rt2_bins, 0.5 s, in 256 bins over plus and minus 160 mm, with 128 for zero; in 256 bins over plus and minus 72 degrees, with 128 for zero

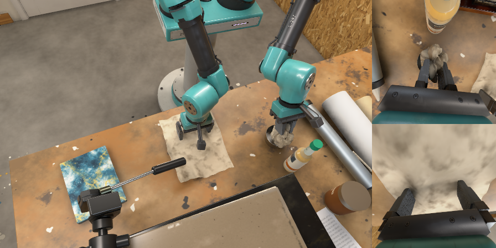R 656 -274 13, 0 0 -100, 2 -100 0, 94. L 761 -4 92, 38 0 -93, 0 -100 0, 22. Camera 1026 -462 804, -45 19 -88, 29 96 6

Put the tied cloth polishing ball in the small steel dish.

0 128 128 128 128 128 128 0 126 128 102 128 128 128 200
